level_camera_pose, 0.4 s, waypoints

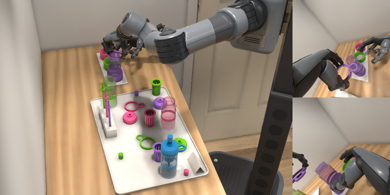R -98 1081 1623, -57 25 -78, -81 0 59, 75, tips 17 1 123, 28 93 125, 6 93 125, -13 40 67. L -126 998 1493, 0 100 4, 81 2 -59, 54, tips 17 -12 123, 27 -82 125, 6 -83 124, -14 -42 56. Camera 1183, 0 64 77, 100 0 0
R476770656443525422419500559075t500500500i500500500m500500500r500500500 L469749623500600504581502441054t500500500i500500500m500500500r500500500

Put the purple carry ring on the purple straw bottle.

R476770656443525422419500559076 L465753636508600504542500409039t501491499i500504500m500505500
